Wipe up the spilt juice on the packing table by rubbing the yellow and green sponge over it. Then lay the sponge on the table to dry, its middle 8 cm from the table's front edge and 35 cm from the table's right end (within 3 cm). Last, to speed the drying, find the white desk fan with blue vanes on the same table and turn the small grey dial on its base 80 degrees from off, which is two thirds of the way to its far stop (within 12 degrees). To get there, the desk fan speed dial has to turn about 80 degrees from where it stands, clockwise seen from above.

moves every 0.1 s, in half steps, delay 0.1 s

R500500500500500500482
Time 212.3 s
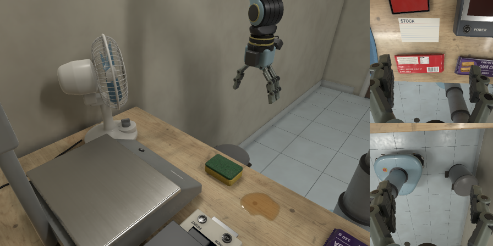C534 R549586417500600500428500569104e545455446 L609588262501600500428500569104e663539319

R498498507498506499500
R494494516494514500500
R492492525489520499500
R491492527487524499500 L501496504
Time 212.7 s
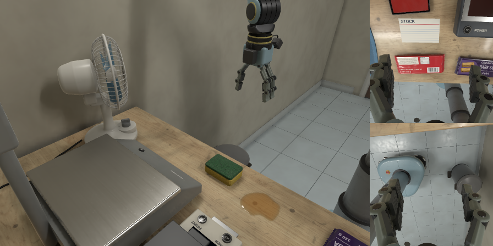C534 R548585420500600495434504575086e544458459 L609588261501600501428500569104e663539319

R492494525487526499500
R491496521487526499500
R490500517487526499500
R490502515489528499500
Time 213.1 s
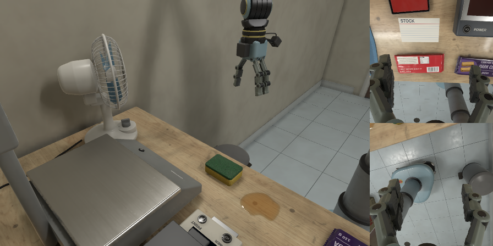C534 R546585425500599485450513586086e548471489 L609588262501600500428500569104e663539319

R491504511491528498500
R489508505492528500500
R485510500492528500500e561640581
R486514494494528500500e574670567
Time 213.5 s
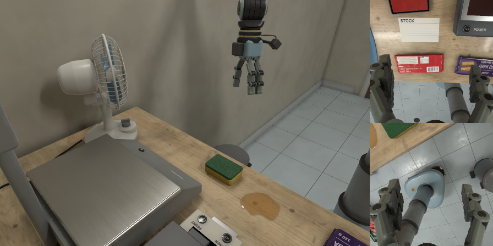C534 R543586426497598479469519593086e558494508 L609588261501600500428500569104e663539319

R487520489495530497500e569664531
R485524481497534497500
R481528470499536496500
R479532462501536496500
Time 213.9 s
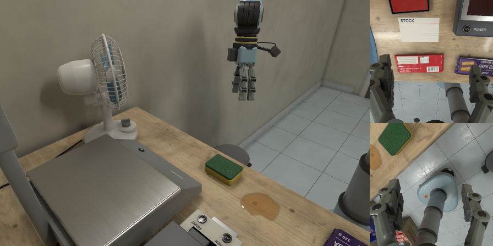C534 R540591422495597477492522597086e572528509 L609588262501600500428500569104e663539319

R478534458503536495500
R479534454505536496500
R478534450505536496500
R477536446507536494500
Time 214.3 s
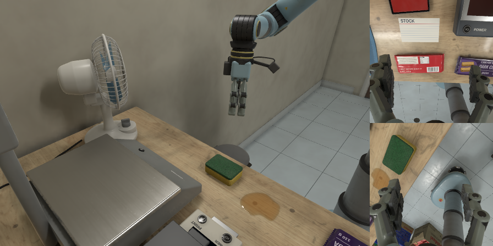C534 R535599412494598481519519596086e582554489 L609588262501600500428500569104e663539319

R478536444509536494500
R480536441509534495500
R480534441509534495500
R480534441511534495500
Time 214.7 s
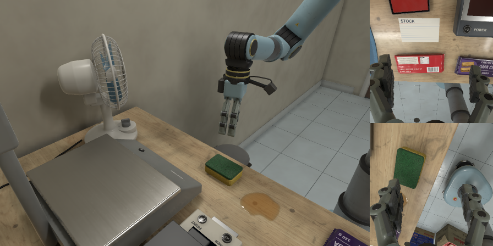C534 R531606399496599489544512589086e586565464 L609588262501600500428500569104e663539319

R480534443511534495500
R481532445511532495500
R483528453510528497500
R488520462508522498500
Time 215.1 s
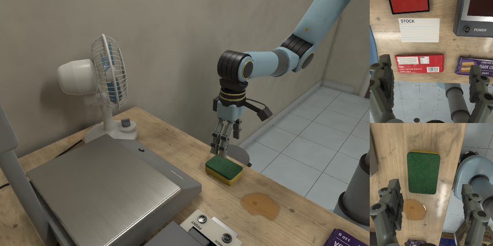C534 R528613387500600497563502577086e586565443 L609588262501600500428500569104e663539319

R491514474506516500500
R495506489502508501500
hold
hold
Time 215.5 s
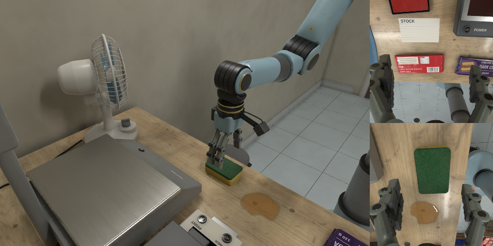C534 R527615383500600500569500573086e585564437 L609588262501600500428500569104e663539319

R499500502
R498502501
R499520502
R498542507
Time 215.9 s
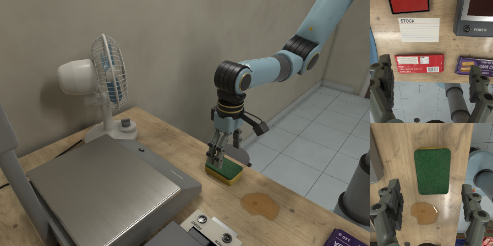C534 R526617383500600500569500573086e585564437 L609588262501600500428500569104e663539319

R499552511
R498550509
R500542506
R499534504
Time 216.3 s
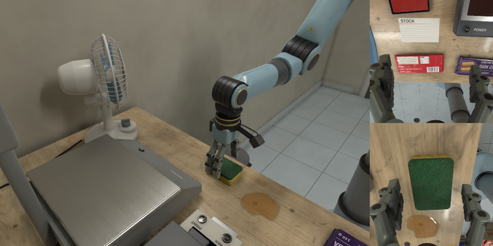C534 R526628385500600500569500573086e586564437 L609588262501600500428500569104e663539319

R499520504
hold
hold
hold
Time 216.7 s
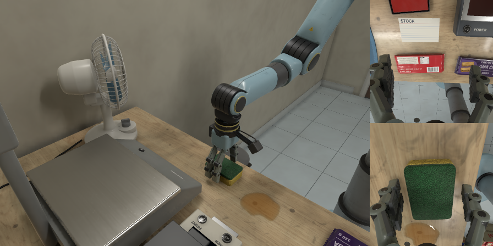C534 R526630385500600500569500573086e586564437 L609588262501600500428500569104e663539319

hold
hold
R500498500500500500460
R500498500500500500460
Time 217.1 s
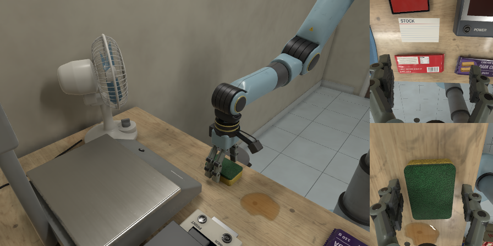C534 R526630385500600500569500573084e586564437 L609588262501600500428500569104e663539319

R500498500500500500460
R502500501500500500469
hold
hold
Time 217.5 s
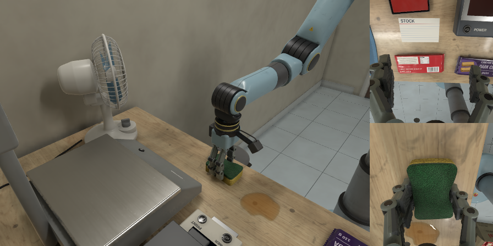C534 R526630385500600500569500573045e586564437 L609588262501600500428500569104e663539319

hold
hold
R503492497
R507468488
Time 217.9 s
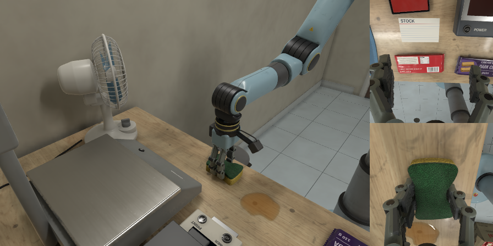C534 R526630385500600500569500573045e586564437 L609588262501600500428500569104e663539319

R519454470
R537464444
R550484424
R552494417
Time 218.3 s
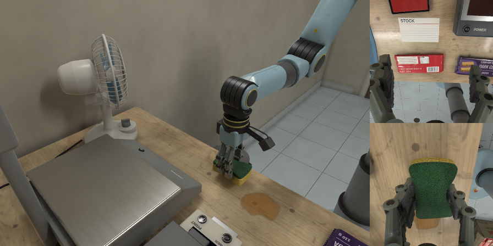C534 R533623374500600500569500573045e590565430 L609588262501600500428500569104e663539319

R550504424
R540520441
R528532459
R515536479
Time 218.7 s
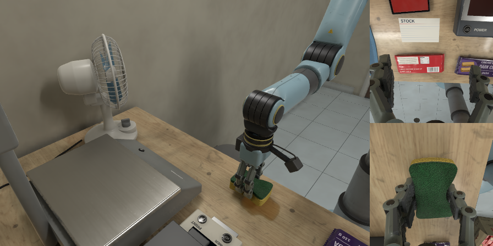C534 R541627361500600500569500573045e595563419 L609588262501600500428500569104e663539319

R507530494
R502516499
hold
hold
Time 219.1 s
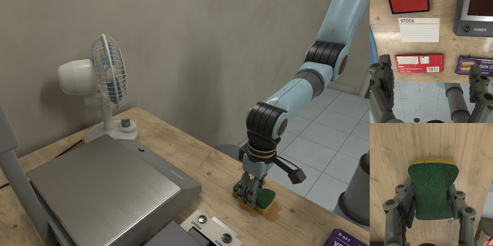C534 R542630360500600500569500573045e595562418 L609588262501600500428500569104e663539319

hold
R509502504
R533502514
R553504512
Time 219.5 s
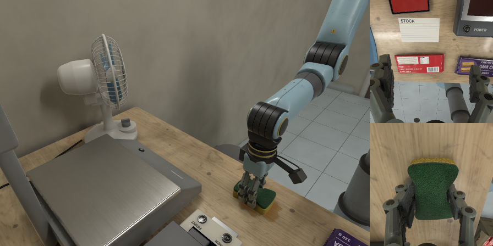C534 R544630361500600500569500573045e598564420 L609588262501600500428500569104e663539319

R558504491
R544502465
R516504446
R487504444
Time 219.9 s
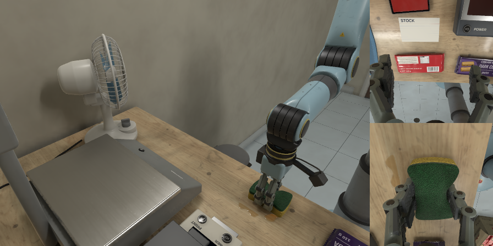C534 R553631355500600500569500573045e603564416 L609588262501600500428500569104e663539319

R457502456
R443500480
R442500516
R460502544
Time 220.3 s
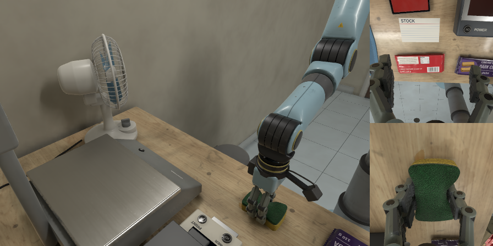C534 R543631350500600500569499573045e593557410 L609588261501600500428500569104e663539319

R492502560
R523502560
R549504545
R561504517
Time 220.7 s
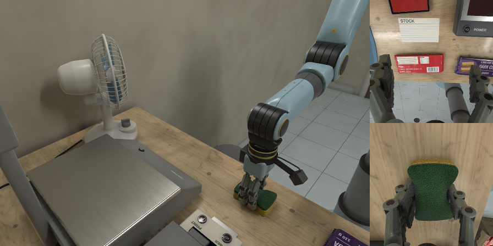C534 R545630361500600499569501573045e599564420 L609588262501600500428500569104e663539319

R557504482
R538506457
R505504443
R477502446
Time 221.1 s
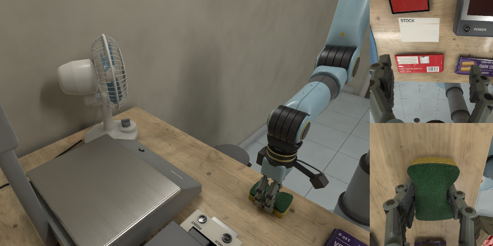C534 R552631354500600500569500573045e603563415 L609588262501600500428500569104e663539319

R453502463
R442502491
R449500526
R468502550
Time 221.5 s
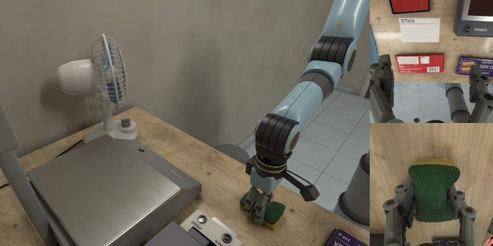C534 R542631351500600500569499573045e593557411 L609588261501600500428500569104e663539319

R495504557
R511502547
R512504528
R507504511
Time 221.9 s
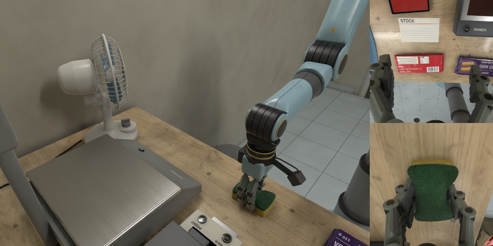C534 R542631360500600499569501573045e595562418 L609588262501600500428500569104e663539319

hold
hold
R495476512 L501498502498500501500
R485450523 L500498500497500503500
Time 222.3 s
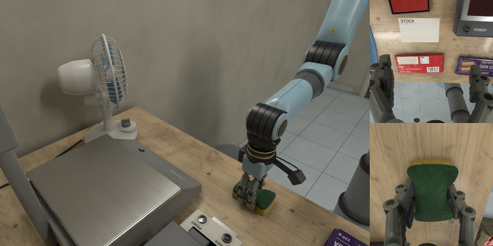C534 R541629360500600500569500573045e595563419 L609588262501600500428501569104e663539319

R467438538 L500500500493500506500
R453440556 L500500500492500508500
R446446567 L498500501489500511500
R442452570 L498498499487500512500
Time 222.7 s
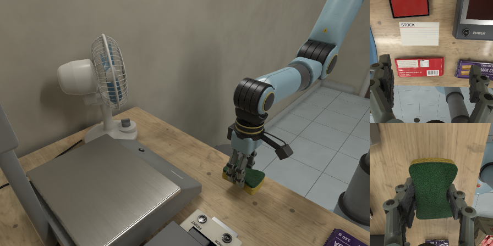C534 R532617371500600500569500573045e589563427 L609588261495600494428500569104e666544322

R440454570 L500498500485500514500
R438454571 L499498498485500514500
R438454571 L499498498483500515500
R440454570502502499500 L498498499484500517500
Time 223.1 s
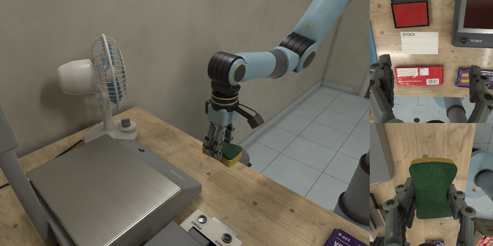C534 R519607386500600500569500573045e579560439 L608587261484597483428501569104e671551326

R440454570 L498500499484500517500
R440456570 L499498498483500515500
R440456570 L499498498485500514500
R440456568 L498498499487500514500
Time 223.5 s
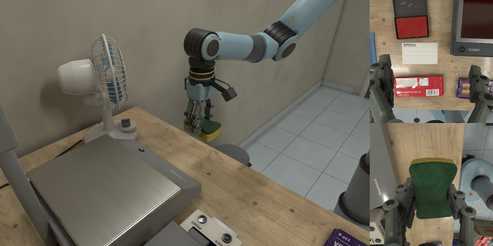C534 R506598401500600500569499572045e568554449 L608587260473592472428500569104e676558332

R443458565 L499500498489500511500
R450462559 L500498500490500509500
R459468548 L500498500491500506500
R469474538 L500500500495500505500
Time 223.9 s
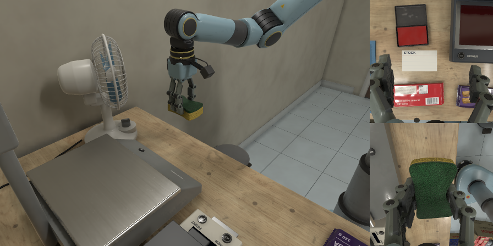C534 R495590413500600500569500572045e561547457 L608587260467588465428500569104e679561335

R483488521
L502500499
hold
R502498499
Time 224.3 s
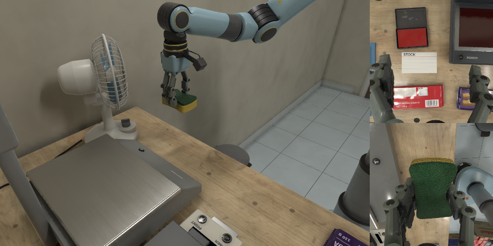C534 R493588416500600500569499572045e559545458 L608587260466587464428500569104e679561335

hold
R500502500
R500506500e500506500 L500498500e498506499
R500510500e500514500 Le496512499
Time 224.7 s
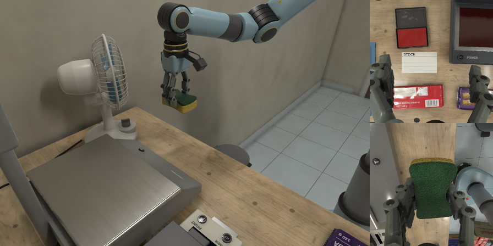C534 R493589416500600500569499572045e559546458 L608587260466587464428500569104e679562335

R502516499e501518502 Le495516497
R500520500e500522500 Le495518495
R501524502e500526500 Le493520496
R501528502e501530502 L502498501e492524494
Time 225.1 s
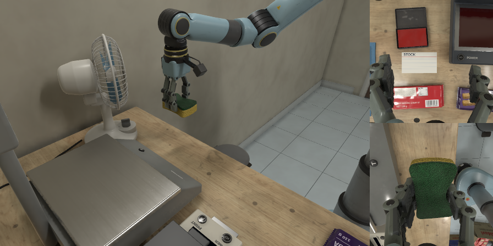C534 R493594416500600501569499572045e559550458 L608587260466587464428500569104e678565334

R502532499e501534502 Le492526492
R502536499e500538500 Le489528491
R500538500e500540500 L500498500e489530491
R500540500e500542500 Le487530489
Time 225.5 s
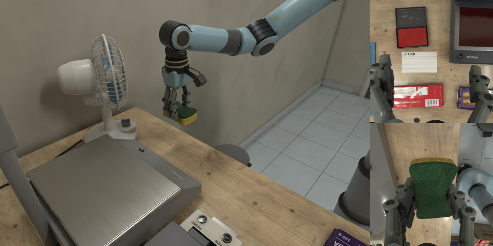C534 R493601416500600501569499572045e559558458 L608587260466587464428500569104e677572332

R500542500e500542500 Le487530489
R500544500e501542502 Le487530489
R501544502e501542502 Le487530489
R502542501e501544502 Le486528487
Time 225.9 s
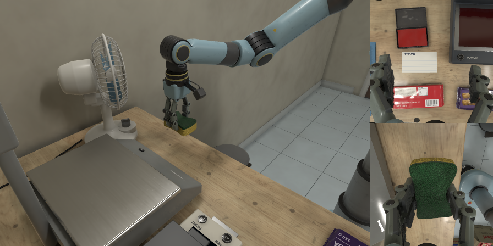C534 R493611416500600501569499572045e559567458 L608587260466587464428500569104e674578330

R502542499e501544502 Le486528487
R500542500e500542500 L502500501e486528487
R500540500e498542501 Le486526487
R500536500e499540502 Le486526487
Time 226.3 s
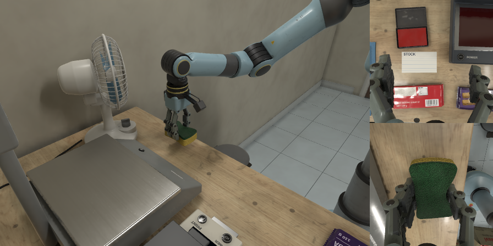C534 R493620416500600501569499572045e559577458 L608587260466587464428500569104e671584327

R500534500e499540502 Le486524485
R500530500e497536503 Le486522487
R502526501e499532502 L500500500e487518489
R501522502e499524502 Le490514492
